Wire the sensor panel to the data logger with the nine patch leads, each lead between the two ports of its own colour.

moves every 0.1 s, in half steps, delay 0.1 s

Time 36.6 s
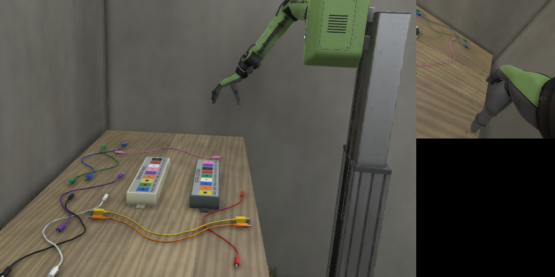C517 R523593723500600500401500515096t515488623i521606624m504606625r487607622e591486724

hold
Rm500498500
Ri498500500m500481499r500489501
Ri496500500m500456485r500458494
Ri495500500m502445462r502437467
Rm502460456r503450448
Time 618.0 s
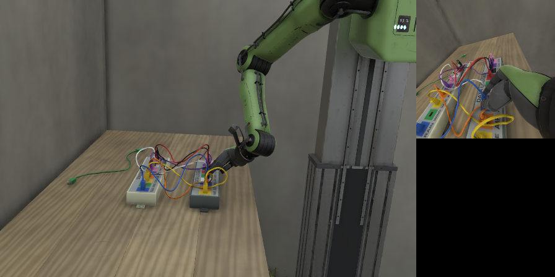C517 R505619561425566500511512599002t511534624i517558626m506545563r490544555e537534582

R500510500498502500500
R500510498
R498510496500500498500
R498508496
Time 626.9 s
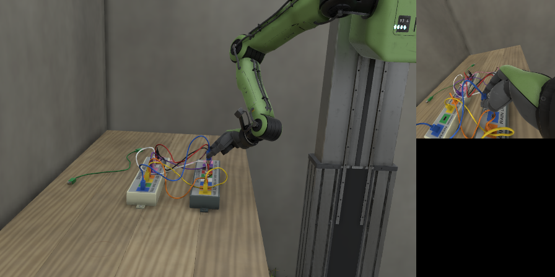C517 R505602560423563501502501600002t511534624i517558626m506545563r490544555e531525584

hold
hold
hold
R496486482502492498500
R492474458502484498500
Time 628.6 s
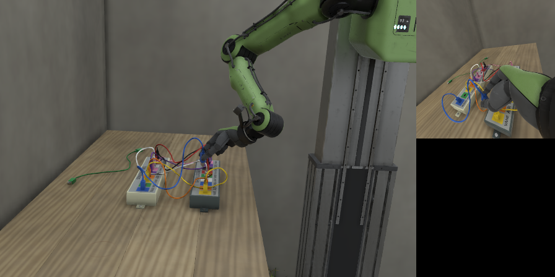C517 R501599540427567487485502599002t511534624i517558626m506545563r490544555e525526575

B532500491
B544500488
R500500490502500500500 B553499486
B559499484
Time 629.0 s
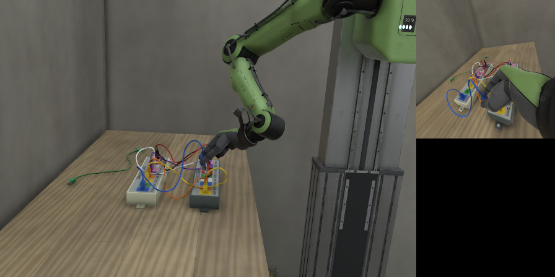C517 R501599531426567489487503599002t511534624i517558626m506545563r490544555e525526565

B562499484
B562499484
B558499484
B553499486
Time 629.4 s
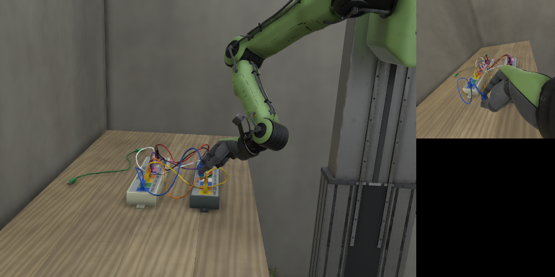C517 R500599510426567493492502600002t511534624i517558626m506545563r490544555e526526543

B544499489
B533500492
B520500496
B507500497
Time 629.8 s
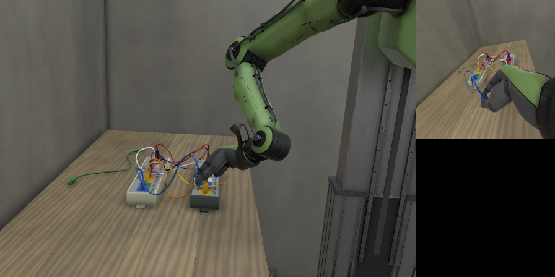C517 R499599494426567496496502600002t511534624i517558626m506545563r490544555e526527527

B492500492
B477500481
B464501468
B454502457
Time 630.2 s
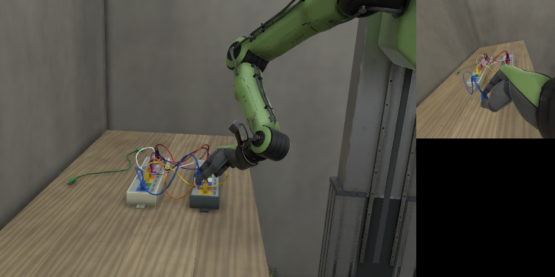C517 R500599499426567498498501600002t511534624i517558626m506545563r490544555e528527532

R502498510 B445502451
B441503448
B441503447
B444503451
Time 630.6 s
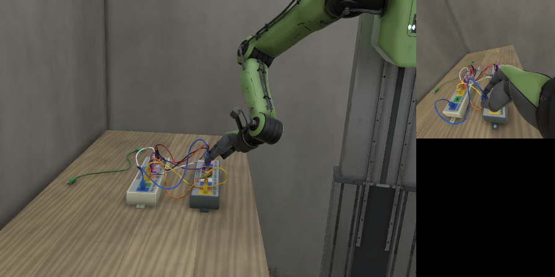C517 R506599541426567508513502599002t511534624i517558626m506545563r490544555e538526568

B451502458
B461501466
B474501477
R498500490 B488500489
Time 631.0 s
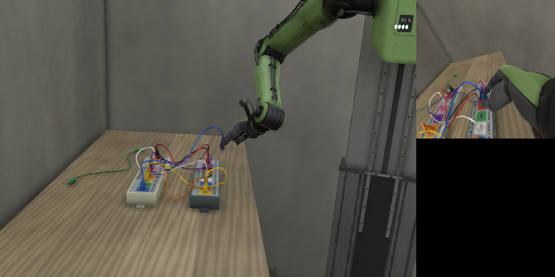C517 R517599578428567517526502597002t511534624i517558626m506545563r490544555e553526600

hold
R496500490
hold
hold
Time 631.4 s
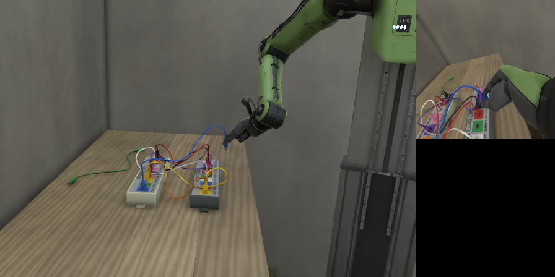C517 R519599581428567519527502596002t511534624i517558626m506545563r490544555e555526604

hold
R494498490492498504500
R484496472484494506500
R476496458478492510500
